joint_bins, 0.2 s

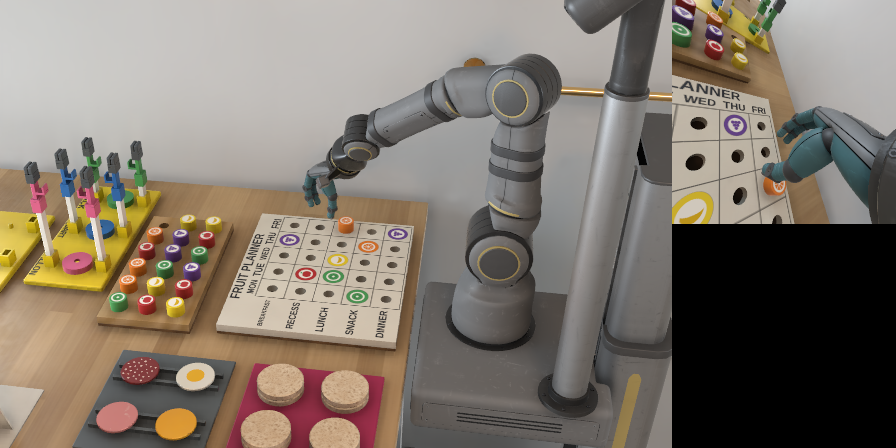R joints 0 -9 -26 134 -40 23 51, 380 -191 85, 0 0 -100, 70 -71 0, 41, tips 13 13 104, 20 66 105, 5 66 105. Torso joints 506. Base. Camera 122 1179 984, 14 -82 -56, -99 -16 -1

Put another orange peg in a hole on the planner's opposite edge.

120 152 140 104 133 135 142 129 128 128 128 128 128 128 128 128 128 128 128 128 128
